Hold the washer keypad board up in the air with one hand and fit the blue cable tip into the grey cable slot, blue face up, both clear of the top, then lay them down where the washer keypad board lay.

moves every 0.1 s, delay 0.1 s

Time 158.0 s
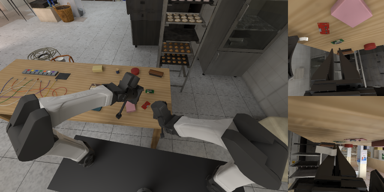C553 R525660341499560580400503496002 L490640347533576556414501551014

R497514501
R496509502500500503500
R496504503
hold
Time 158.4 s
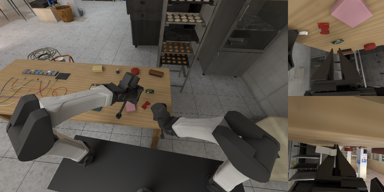C553 R525664341499561579400503496002 L490640347533576556414500551014

hold
R497501502500500503514
hold
hold
hold
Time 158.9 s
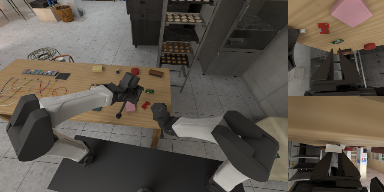C553 R524664341498561580400502496016 L490640347533576556414500551014

hold
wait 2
R499497500
R499493500
R499487500
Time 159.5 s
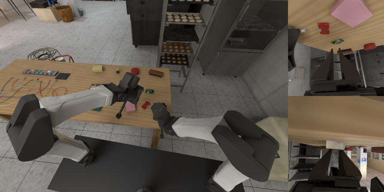C553 R524664341497560580400501496016 L490640347533576556414500551014

R499482500500500501505
R504476498498496500500
R510473495495492499500
R516473492493485497500
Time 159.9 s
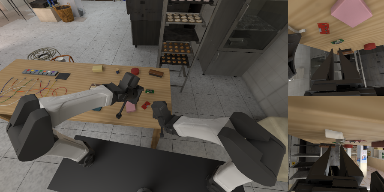C553 R524658342496559581400500496021 L490640347533576556414500551014

R520478489490479495500
R524484485488474494500
R527487482486471493500
R531489478486469494500
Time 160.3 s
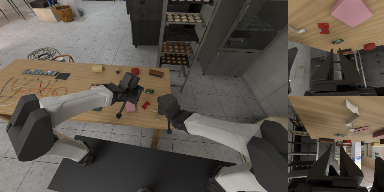C553 R531649342487563577401501483021 L490640347533576556414500551014

R534490475485468494500
R537491473486468495500
R536492473487469495500
R528496475489474497500
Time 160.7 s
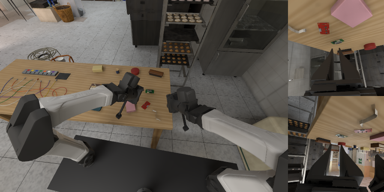C553 R543644339474570566408503461021 L490640347533576556414500551014

R518499477491479498500
R508502482493485499500
hold
R499501492497493500500
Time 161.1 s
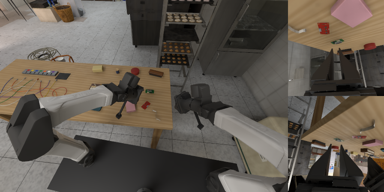C553 R550643335466576556415501447021 L490640347533576556414500551014

hold
hold
L513504493497497502511
L528506487494494503500
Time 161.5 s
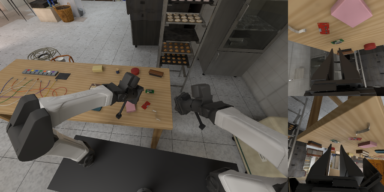C553 R550643334464576554417501444021 L490640347533576556414500551014

L542509482492492503500
L545512479490489504500
R499499498 L542516477488486505500
L540519477486484506500
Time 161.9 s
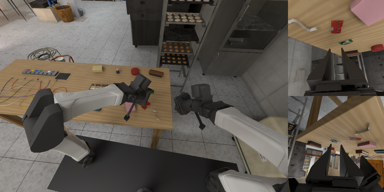C553 R550643334464576553418501443021 L504641343531580552413502549025

L536523477484482507500
L531527477482481508500
L521530479482481509500
L511531482482482509500
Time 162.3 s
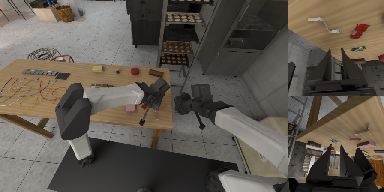C553 R550643334464576553418501443021 L518647338522587544407504538025

L502525486485485508500
L497518489488489506500
hold
hold
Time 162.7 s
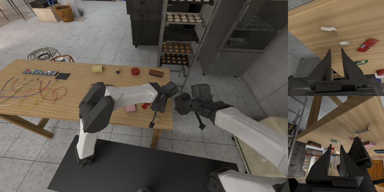C553 R550643334464576553418501443021 L521654335511593535403502525025

L497503494
hold
L499503497498499501496
L496508497
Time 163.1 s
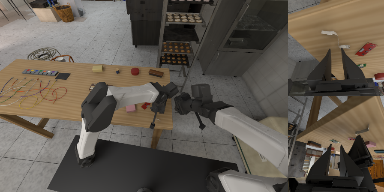C553 R550643334464576553418501443021 L520654334509594533403502523025

L493514496499498501500
L493519496
L496519498500497499500
L502514502
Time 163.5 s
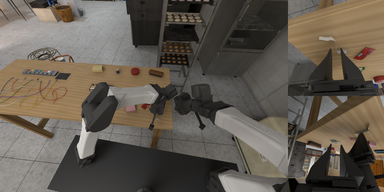C553 R550643334464576553418501443021 L517659332506595531403499522021

L504509504
L505505504
hold
hold
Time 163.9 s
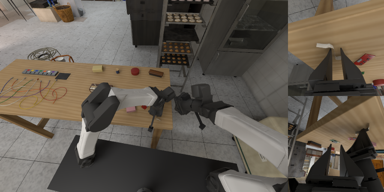C553 R550643334464576553418501443021 L517661333507595532402500521021

hold
L503501502500499499497
L503501502500499499496
hold
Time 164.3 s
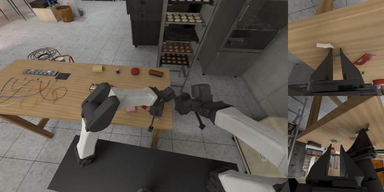C553 R550643334464576553418501443021 L517661333507595532402500521017

L503501501500499498497
hold
L502501501500499499497
hold
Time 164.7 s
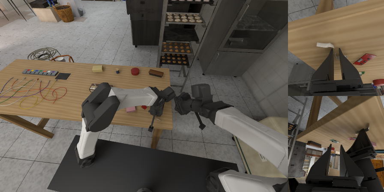C553 R550643334464576553418501443021 L517661333507594532402500521011

hold
L503501501500499498497
hold
L502501501500499499497
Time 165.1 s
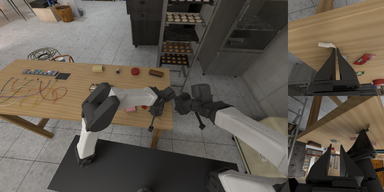C553 R550643334464576553418501443021 L517661333507594532402500521005

hold
hold
hold
hold
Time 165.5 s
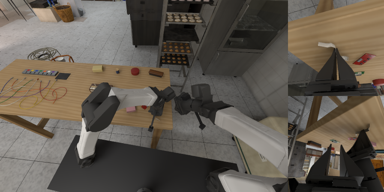C553 R550643334464576553418501443021 L517661333507594532402500521001

L503496500500500499509
L503489500500500498500
L502479501502502495500
L501470501504504492500
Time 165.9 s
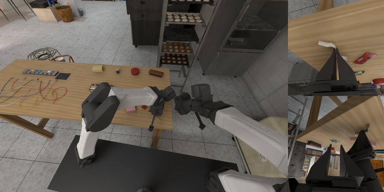C553 R550643334464576553418501443021 L518659334509594533402502521002

L500468500508507487500
L502472501510510483500
L505476503513512480500
R499499499499499500500 L509477507514514477500
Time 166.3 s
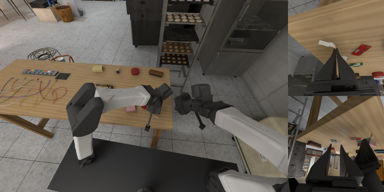C553 R550643334464576553418501443021 L515652332521590538404511527002

R495493506498501502500 L513477510516515475500
R490487514497503504500 L514476512517515474500
R486482521496506506500 L515475512517516473500
R484481523495508508500 L516474512517516473500
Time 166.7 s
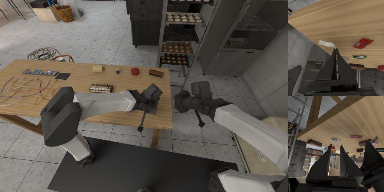C553 R548639338463576554417499444021 L514648333542579544411525539002

R482481522493510509500 L515473511518516472500
R481483520492510510500 L515473510518516472500
R478483519491511511500 L514472509519516472500
R477484518491512512500 L513471509519516472500
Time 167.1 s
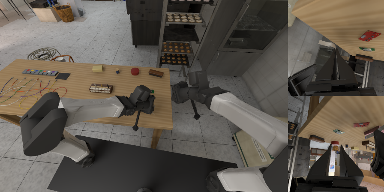C553 R543632347462574555413491452021 L514645335562563547423537552002

R474484517490513514500 L512470509519517472500
R473485515490515515500 L511469508520517472500
R469487512489517516500 L510469507519516473500
R466490509488518518500 L509470505519515475500
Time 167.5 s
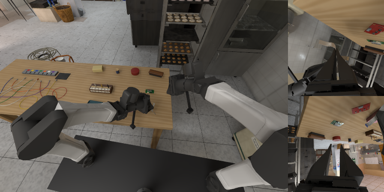C553 R535627353459572556410478463021 L514642337578542546438545565002

R466495504488519518500 L509472504517513479500
R469499499488519517500 L508476502514511484500
R475500497490516514500
R482499500494513511500
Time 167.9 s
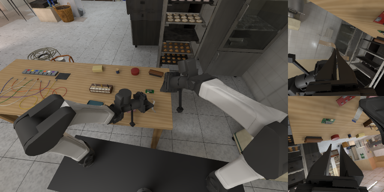C553 R526626353456572554410461479021 L515638338587524542451546575002

hold
hold
hold
hold
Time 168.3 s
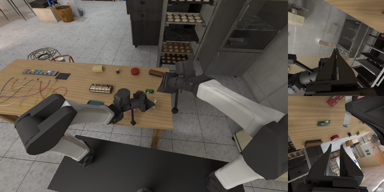C553 R524626353456571555411456486021 L516635338589520541455545577002

hold
R496505498498497506500
R492509493496492511500
R488512489494486516500
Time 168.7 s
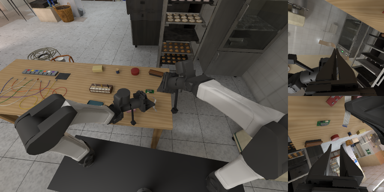C553 R524627353454571554412454486021 L516635338589520541455545577002

R484511487494482519500
R482508487495480520500
R482506487497480519500
R484503489498483516500
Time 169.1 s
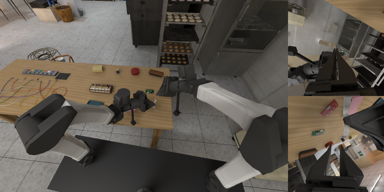C553 R521632350437566541423440480021 L516635338589520541455545577002

R487500492500487512500
R490498495501491509500
hold
R496498499
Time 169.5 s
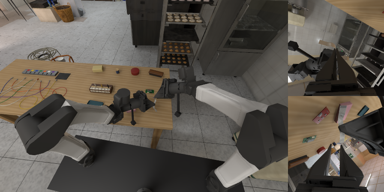C553 R519632347428561533431432474021 L516635338589520541455545577002

hold
R498499501
R497500501502498501500
R496500502
R494501501502497501500
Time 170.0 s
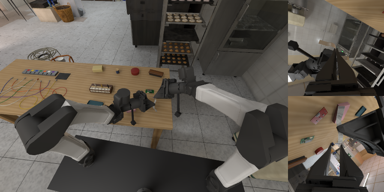C553 R518632347427560533432432473021 L516635338589520541455545577002

R494501501
R494501501
R494501501
R495500501502498501500
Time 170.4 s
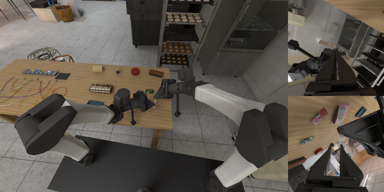C553 R517633347426560532433432472021 L516635338589520541455545577002

R496500501
R497500501
hold
hold
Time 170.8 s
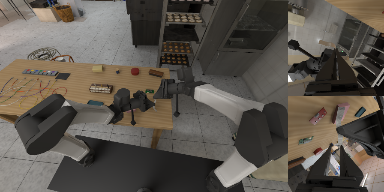C553 R516633347426559532433432471021 L516635338589520541455545577002

hold
hold
R497500501
R496500501501498501500
R496500500501498501494
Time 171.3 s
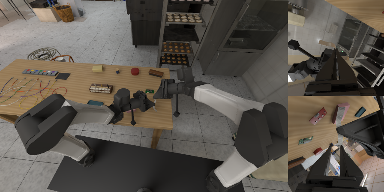C553 R516633347426559532433432471021 L516635338589520541455545577002

hold
hold
hold
hold
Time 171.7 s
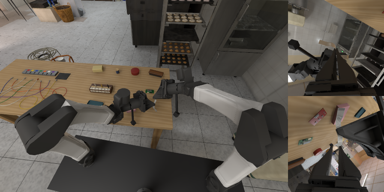C553 R516633347426559532433432471015 L516635338589520541455545577002

hold
hold
hold
hold
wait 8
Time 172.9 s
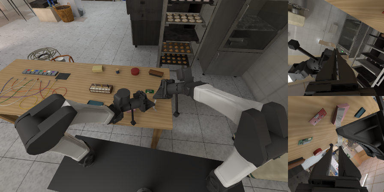C553 R516633347426559532433432471015 L516635338589520541455545577002

hold
L501500500501501499500
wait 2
L501499500
hold
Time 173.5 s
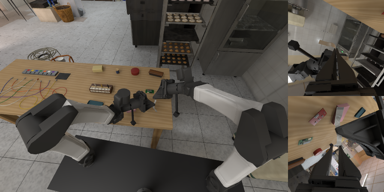C553 R516633347426559532433432471015 L516636338589520541455545577002

hold
hold
hold
hold
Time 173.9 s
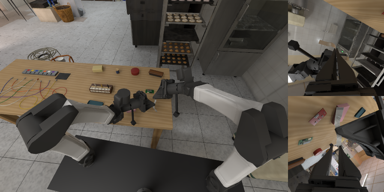C553 R516633347426559532433432471015 L516636338589520541455545577002

L501500499
hold
hold
hold
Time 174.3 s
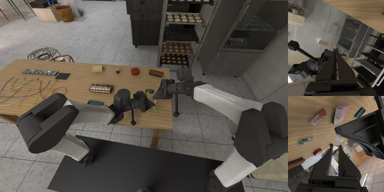C553 R516633347426559532433432471015 L516636338589520540455545577002

hold
hold
hold
R498499501502499501497
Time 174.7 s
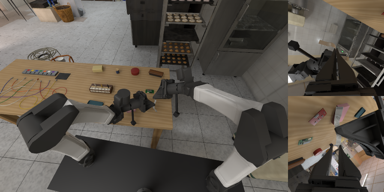C553 R516633347426559532433432471015 L516636338589520540455545577002

R498499501502499501496
hold
R499498501501499501497
hold
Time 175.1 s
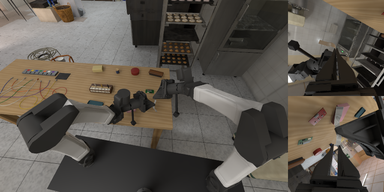C553 R516633347426559532433432471010 L516636338589520540455545577002

R499498500501499501495
R498498500
R498498500501499501509
hold
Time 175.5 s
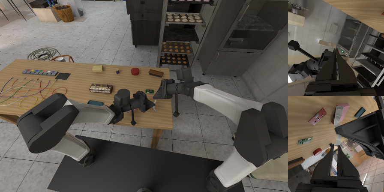C553 R516633347426559532433432471010 L516636338589520540455545577002

hold
R499499500501499501509
hold
hold
R498498500
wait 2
L500499500500501500510
hold
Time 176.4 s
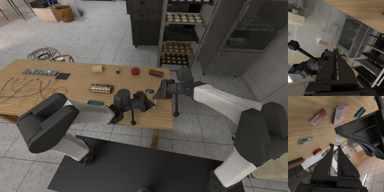C553 R516633347426559532433432471011 L516636338589520540455545577012

hold
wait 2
L499499499
L496497498
L491493497
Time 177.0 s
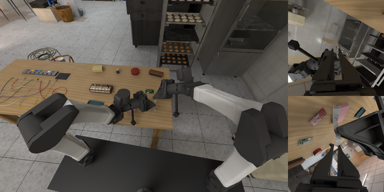C553 R516633347426559532433432471011 L516636338589520540455545577012

L485490496
L479488494
L477489492
L482494492
